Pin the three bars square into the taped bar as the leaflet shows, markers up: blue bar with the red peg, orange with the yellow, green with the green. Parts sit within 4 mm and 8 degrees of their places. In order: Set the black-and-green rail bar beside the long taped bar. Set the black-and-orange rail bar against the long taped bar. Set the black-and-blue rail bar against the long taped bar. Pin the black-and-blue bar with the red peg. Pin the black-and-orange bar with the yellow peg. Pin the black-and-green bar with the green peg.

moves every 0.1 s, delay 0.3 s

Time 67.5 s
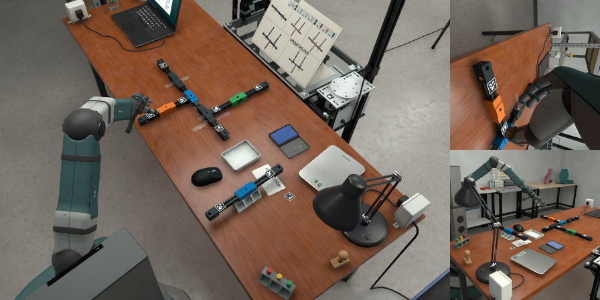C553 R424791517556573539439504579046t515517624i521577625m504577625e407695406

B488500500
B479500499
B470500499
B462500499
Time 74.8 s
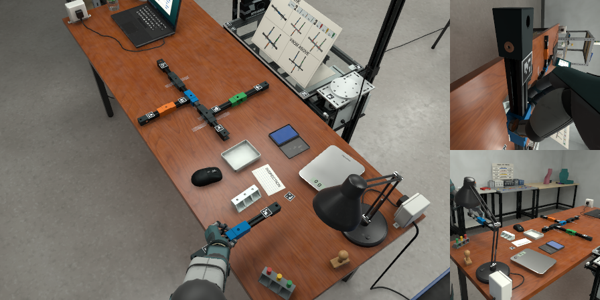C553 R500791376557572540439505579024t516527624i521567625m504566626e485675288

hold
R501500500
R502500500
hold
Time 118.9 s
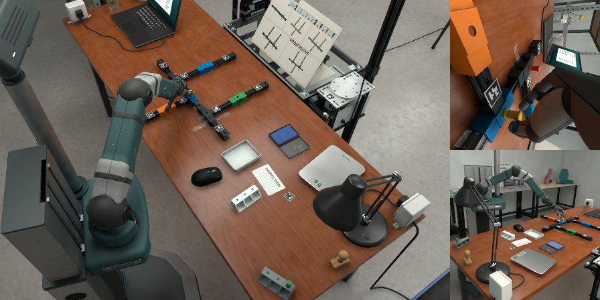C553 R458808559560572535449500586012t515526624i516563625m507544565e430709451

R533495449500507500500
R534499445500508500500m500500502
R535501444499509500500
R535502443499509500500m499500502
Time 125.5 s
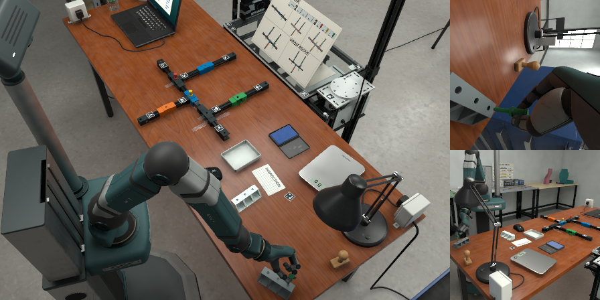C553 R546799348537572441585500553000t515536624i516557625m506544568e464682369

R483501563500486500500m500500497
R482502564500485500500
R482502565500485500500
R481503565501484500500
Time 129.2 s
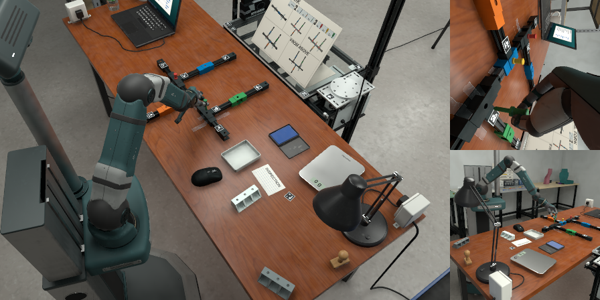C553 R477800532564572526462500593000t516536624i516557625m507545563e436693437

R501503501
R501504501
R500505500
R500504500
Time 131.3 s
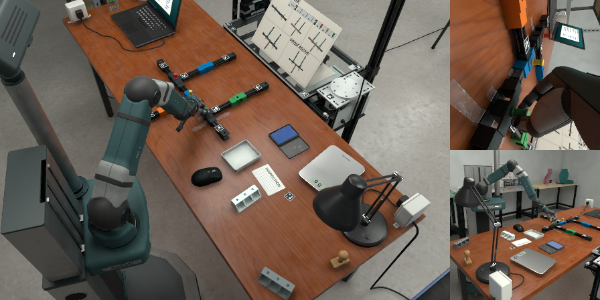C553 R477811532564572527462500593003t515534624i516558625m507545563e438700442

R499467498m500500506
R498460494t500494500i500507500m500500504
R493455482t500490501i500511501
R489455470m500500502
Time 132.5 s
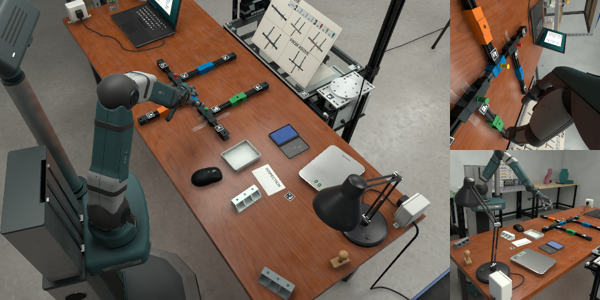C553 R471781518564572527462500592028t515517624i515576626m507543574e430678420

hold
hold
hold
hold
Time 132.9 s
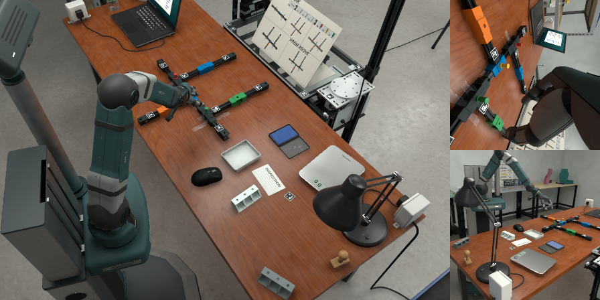C553 R471781518564572526462500592028t515517624i515576626m507543574e430678420

hold
hold
hold
hold
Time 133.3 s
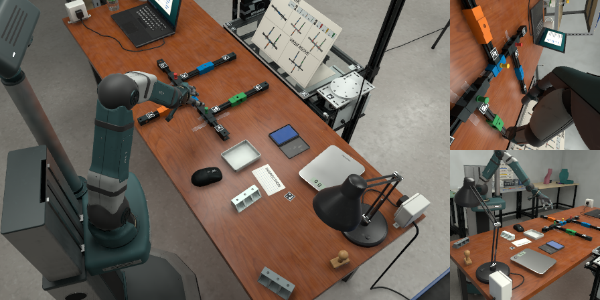C553 R471781518564572526462500592028t515517624i515576626m507543574e430678420

done
